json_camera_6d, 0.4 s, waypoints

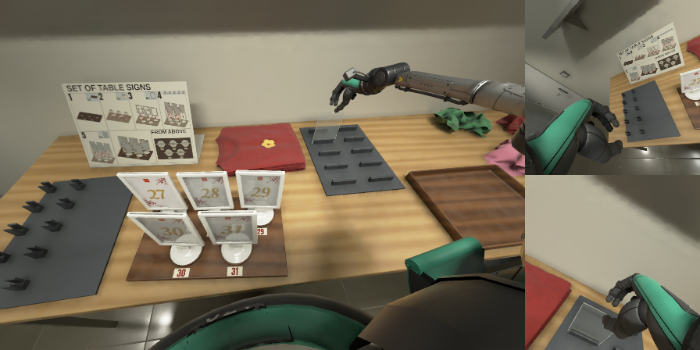R 276 -260 705, -20 48 85, -7 -88 48, 21, tips 15 29 124, 24 65 125, 6 65 125, -10 40 66, -22 39 60. L -519 62 81, 0 66 75, 48 66 -58, 22, tips 15 -28 124, 24 -65 125, 6 -65 125, -10 -40 66, -21 -39 60. Base. Head -17 48. Camera 559, 1 -65 -76
{"right": {"position": [0.276, -0.260, 0.705], "rotation": [-0.977, -0.033, -0.213, -0.074, -0.876, 0.476], "gripper": 0.021, "thumb": [0.015, 0.029, 0.124], "index": [0.024, 0.065, 0.125], "middle": [0.006, 0.065, 0.125], "ring": [-0.010, 0.040, 0.066], "little": [-0.022, 0.039, 0.060]}, "left": {"position": [-0.519, 0.062, 0.081], "rotation": [0.878, -0.358, 0.319, 0.479, 0.661, -0.577], "gripper": 0.022, "thumb": [0.015, -0.028, 0.124], "index": [0.024, -0.065, 0.125], "middle": [0.006, -0.065, 0.125], "ring": [-0.010, -0.040, 0.066], "little": [-0.021, -0.039, 0.060]}, "base": [0.000, 0.000, 0.000], "head": [-0.292, 0.838]}

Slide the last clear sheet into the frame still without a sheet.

{"right": {"position": [0.275, -0.253, 0.717], "rotation": [-0.976, -0.030, -0.214, -0.077, -0.877, 0.474], "gripper": 0.020, "thumb": [0.015, 0.030, 0.124], "index": [0.024, 0.064, 0.125], "middle": [0.006, 0.064, 0.125], "ring": [-0.010, 0.040, 0.065], "little": [-0.021, 0.039, 0.060]}, "left": {"position": [-0.519, 0.062, 0.081], "rotation": [0.878, -0.358, 0.319, 0.479, 0.661, -0.577], "gripper": 0.022, "thumb": [0.015, -0.028, 0.124], "index": [0.024, -0.066, 0.126], "middle": [0.006, -0.065, 0.125], "ring": [-0.010, -0.041, 0.065], "little": [-0.021, -0.039, 0.060]}, "base": [0.000, 0.000, 0.000], "head": [-0.292, 0.838]}
